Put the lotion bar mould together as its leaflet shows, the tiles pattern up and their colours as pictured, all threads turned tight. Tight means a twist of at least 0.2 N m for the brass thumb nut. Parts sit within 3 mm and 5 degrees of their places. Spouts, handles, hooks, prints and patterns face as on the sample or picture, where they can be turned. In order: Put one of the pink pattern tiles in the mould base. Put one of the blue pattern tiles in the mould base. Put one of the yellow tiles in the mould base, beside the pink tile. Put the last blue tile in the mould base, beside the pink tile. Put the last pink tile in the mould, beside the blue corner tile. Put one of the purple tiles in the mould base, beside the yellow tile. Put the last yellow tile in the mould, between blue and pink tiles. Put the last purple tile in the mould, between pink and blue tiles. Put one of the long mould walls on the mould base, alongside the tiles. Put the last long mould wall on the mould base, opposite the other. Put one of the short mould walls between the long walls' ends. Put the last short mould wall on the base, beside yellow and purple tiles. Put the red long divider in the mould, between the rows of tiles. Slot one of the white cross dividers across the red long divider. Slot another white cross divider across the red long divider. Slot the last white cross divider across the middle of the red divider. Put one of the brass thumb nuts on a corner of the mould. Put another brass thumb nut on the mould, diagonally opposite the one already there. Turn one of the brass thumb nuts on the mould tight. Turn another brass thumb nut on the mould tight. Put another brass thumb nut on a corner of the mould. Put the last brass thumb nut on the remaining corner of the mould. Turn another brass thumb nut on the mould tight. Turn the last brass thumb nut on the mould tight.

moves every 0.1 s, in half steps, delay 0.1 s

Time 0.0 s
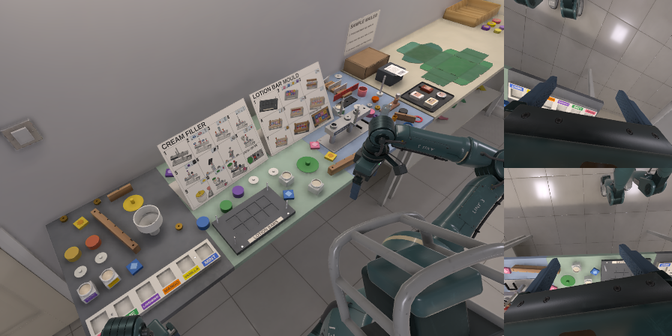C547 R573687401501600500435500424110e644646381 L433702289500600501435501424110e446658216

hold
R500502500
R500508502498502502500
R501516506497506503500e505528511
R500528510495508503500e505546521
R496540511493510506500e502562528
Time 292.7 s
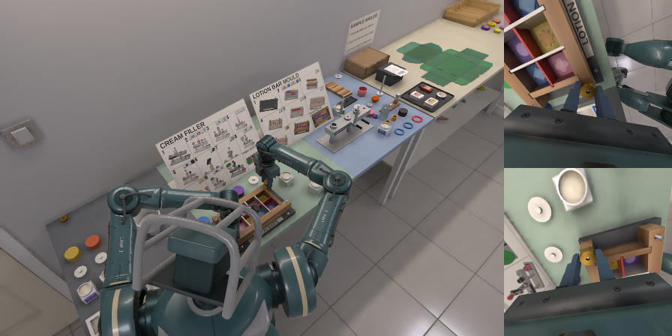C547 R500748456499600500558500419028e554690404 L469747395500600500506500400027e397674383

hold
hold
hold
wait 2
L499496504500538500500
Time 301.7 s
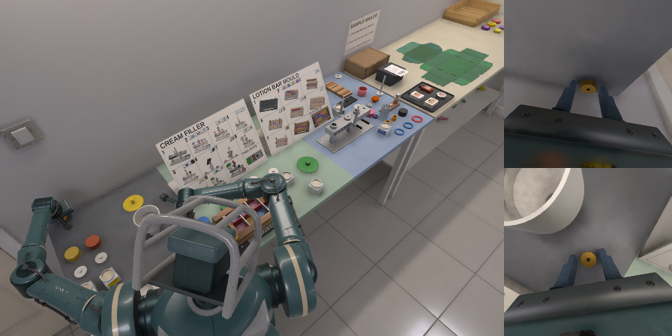C547 R411761414463593507520501598041e505701413 L288760428470588536422499437042e335702340

hold
L500500500
hold
R500500500500500500491 L500500500500500500491
hold
L500500500500500500491
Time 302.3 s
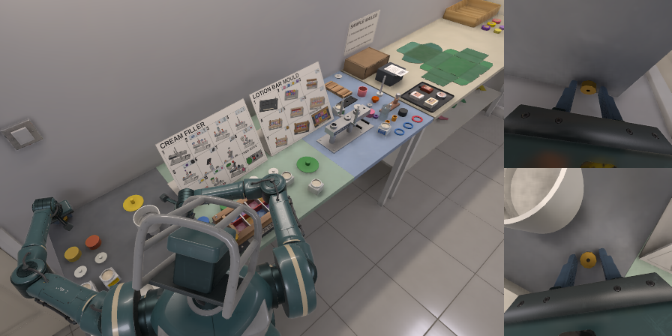C547 R411761414463593507520501598034e505701413 L289760428470588537422499437033e335702340

R500500500500500500491 L500500500500500500491
L500500500500500500491
R500500500500500500491
hold
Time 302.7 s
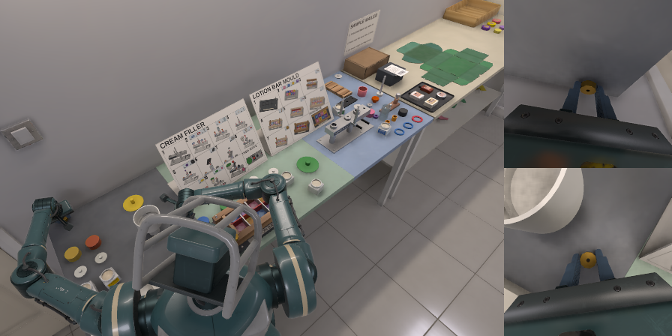C547 R411761414463593507520501598028e505701413 L289760428470588536422499437028e335702340

hold
R500488500 L500490500
R500472500 L500476500
R500448500 L503454497
R502432500500498500500 L506434492
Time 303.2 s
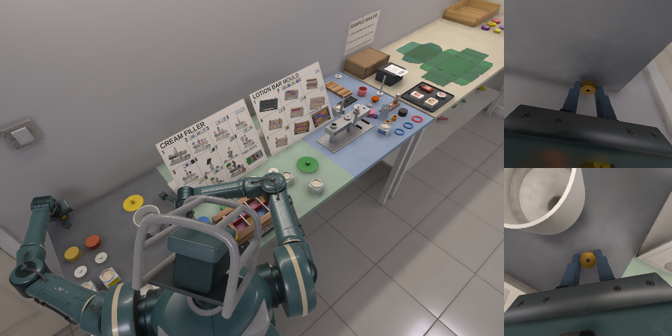C547 R411755414463593507520501598028e506698413 L289755428470588536422499437028e335700339

R515426501500496500500 L510416490
R532432505500494500500 L518410488
R556450510500490500500 L527414485500502500500
R574472512500486500500 L538428487500504500500
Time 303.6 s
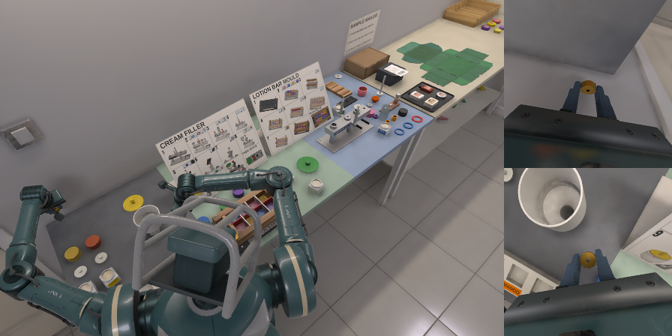C547 R418741416463593506515500599028e513692413 L293736425470588537422500437028e333694334

R589488514500482500500 L557448489500506500500
R596496515498480500500e595504493 L576468493500510500500e494484475
R602498516498480498500 L591484494500514500500
R602498516500480498500 L601496495500514500500
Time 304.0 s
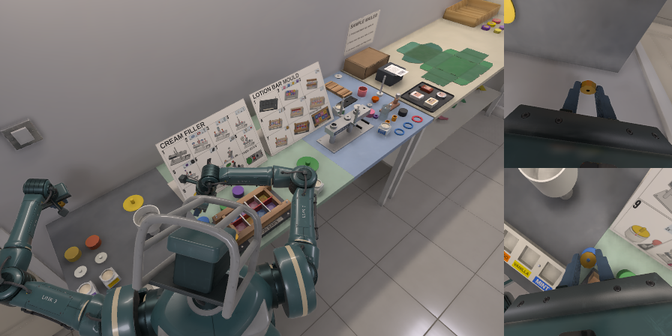C547 R439739419462593500501501600028e534693412 L309728424473588539418499443028e332691328

R600500516500480500500 L602500497500514500500
R603500518500480500500 L604500497500516498500
R602500516500482498500 L604500497500516498500
R600498514500482498500 L604502497500516500500
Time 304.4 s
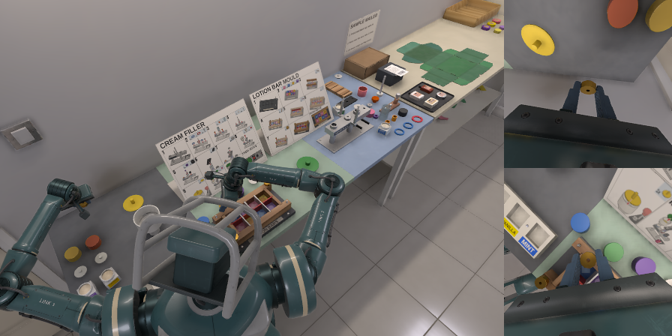C547 R462739423463593495486500599028e554696405 L332728423477588542412500453028e332691327

R602498516500480500500 L604502497498516500500
R602498516500480500500 L604500497498516498500e506486519
R602498516500480500500 L604500497500516498500e510484524
R602500516500480498500e551500455 L603500495500514500500e511486528
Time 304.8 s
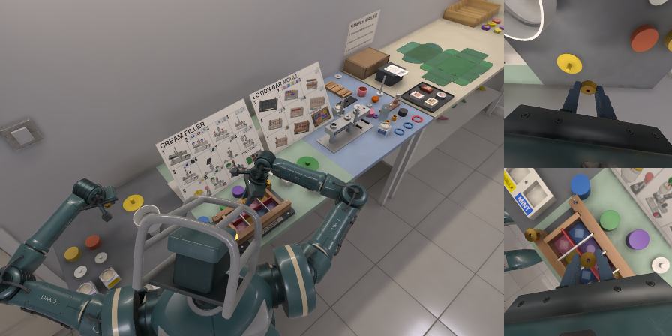C547 R484738426464592489471500596028e569698396 L356728423483588544407500464028e333689331

R602498516500480498500 L606500496500516500500
R600498516500480500500 L606498496500516500500
R596502515500482500500 L602500497500516498500
R587506513500482500500 L604500497500516498500
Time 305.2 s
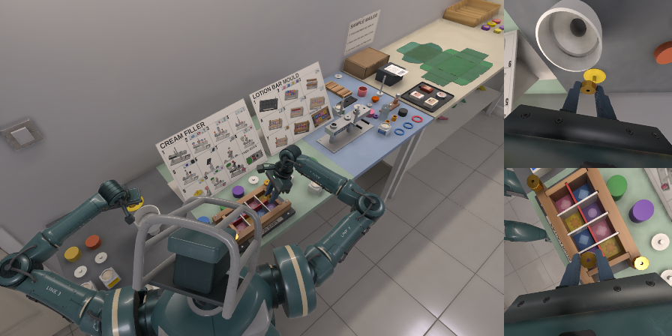C547 R506738430466593484458500591028e578699387 L379728422488588546403499475028e337686340

R566510510500486500500 L604500497500516500500
R547512508500492498500 L603500495500516500500e535478554
R526512504500496498500 L603500495500514498500e542476556
R509512502500498500500 L606500496500514498500e546480559
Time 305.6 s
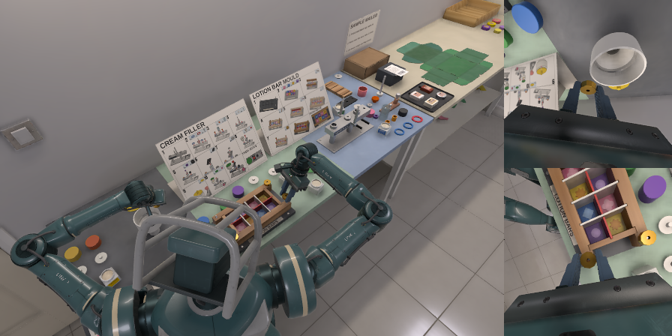C547 R517741432467593481451500587028e580700383 L403728421493588547401499487028e344681353

L604500497500516500500
R500502500 L601500495500516500500
L603500495500516500500
L604500497500516498500
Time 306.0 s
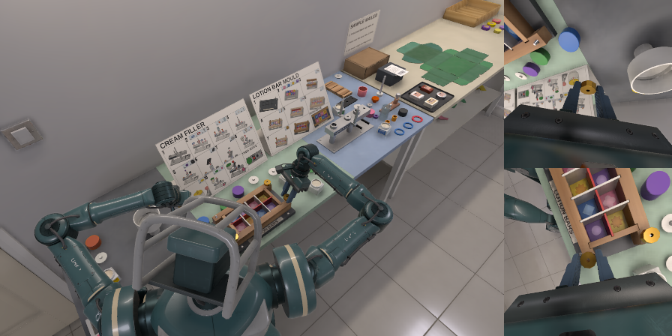C547 R518742432467593481451500587028e581700383 L426728420499588547400499499028e357678366

L600502498500514498500
L593508495502514500500
L575524495502512500500
L555538498500508498500
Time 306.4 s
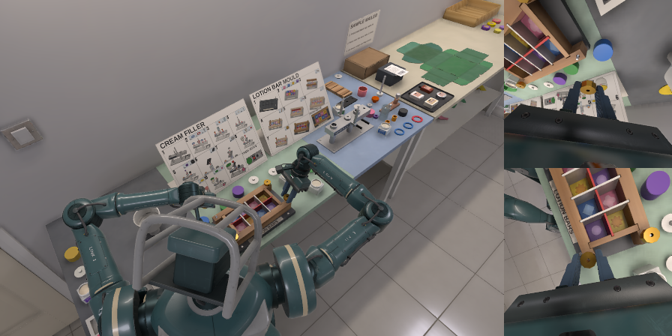C547 R518742432467593481451500587028e581700383 L446731420503588547400499509028e371678376

L531546499500504498500e524516517
L512548499500502500500
L504534499
L500518500
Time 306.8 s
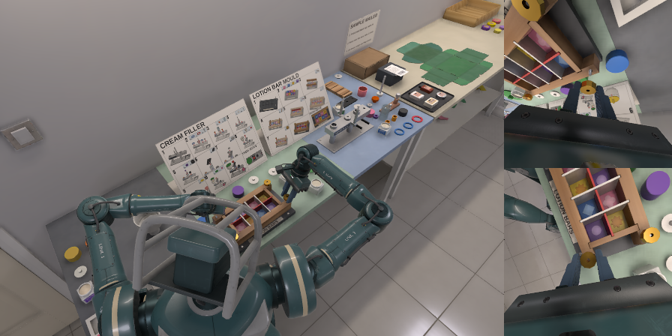C547 R518742432467593481451500587028e581700383 L451740420505588547401499511028e375682379

hold
hold
L500500500
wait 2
R500502500 L500502500
R500506500 L498506500
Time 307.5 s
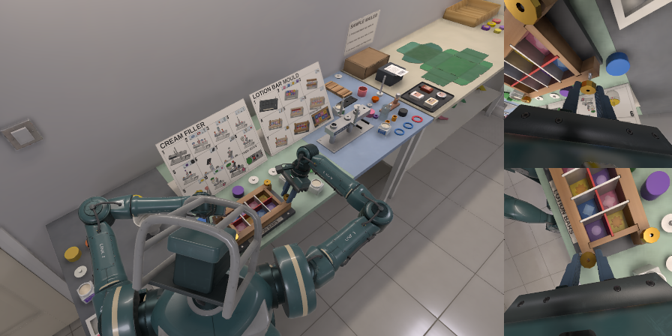C547 R518742432467593481451500587028e581700383 L451741420505588547401500511028e375683379

R502512500 L498512500
R502514502 L500514500
R500512502 L500510500
R500508500 L500510498
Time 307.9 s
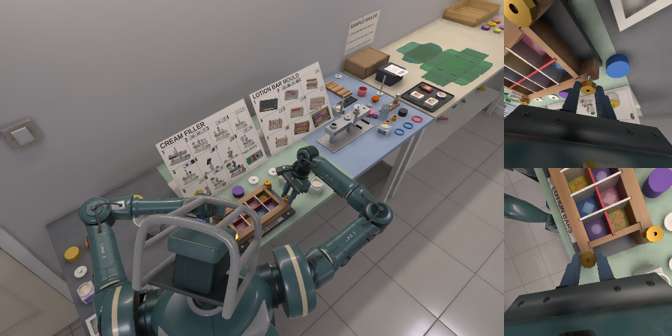C547 R518744432467592481451500587028e581701383 L450743420505588547401499511028e375684379

R500506500
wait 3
L500508498
R500502500 L500506498
R500506500 L500504498
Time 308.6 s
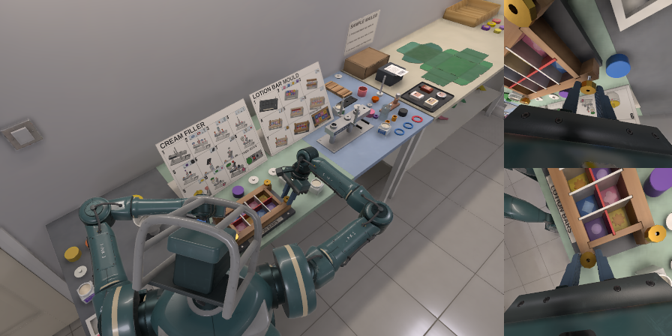C547 R518745432467593481451500587028e581701383 L450743420505588548401500511028e375684379

R500508500
L499504496
R500502502 L501504496
hold
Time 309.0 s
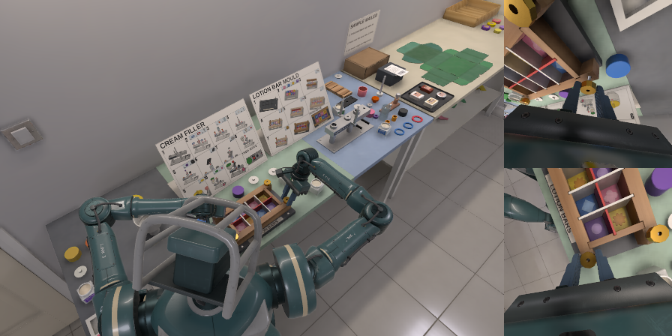C547 R518746432467592481451500587028e581701383 L450743419505588547401500511028e375684379

L502500502
hold
L503500503
hold
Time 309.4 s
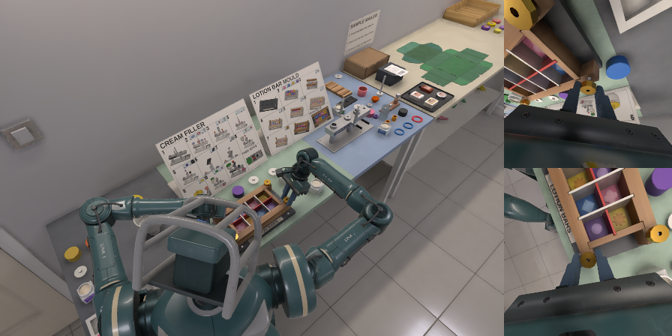C547 R518746432467592481451500587028e581701383 L451744419505588547401499511028e375684379

L501500504
hold
L499500504
hold
L497500503
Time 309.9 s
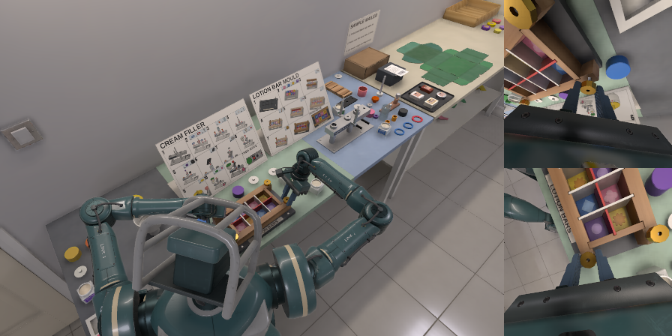C547 R518746432467592481451500587028e581701383 L450744420505589546401499511028e375684379

hold
L498500500
L500500502
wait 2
R500504502500500500511
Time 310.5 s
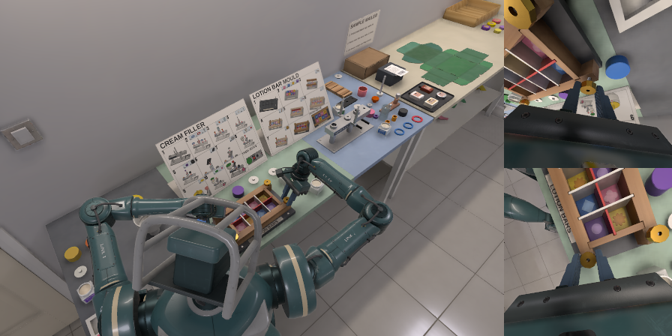C547 R518746432467592481451500587028e581701383 L450744420505588546401499511028e375684379

L500502502
L500504502
L500506502
hold
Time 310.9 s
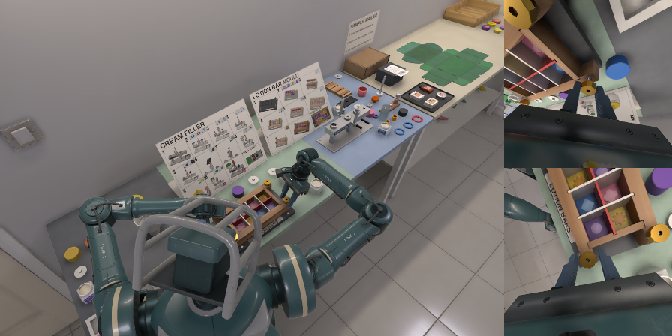C547 R518747432467592481451500587039e581702383 L450744420505588546401500511028e375684379

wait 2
L500502502
L500504502
L500506500
L500508500
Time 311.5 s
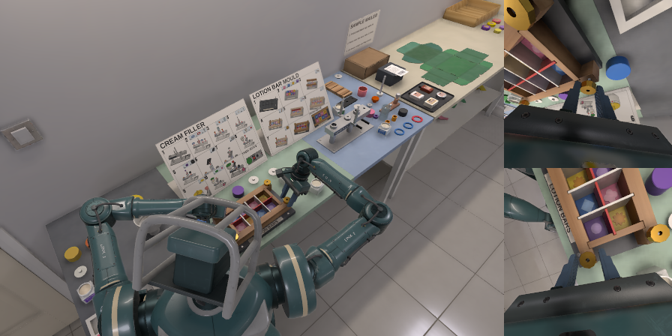C547 R518747432467592481451500587039e581702383 L450745420505588547401499511028e375684380

L500508500
L500504502
R500500500
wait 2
L500506502500500500512
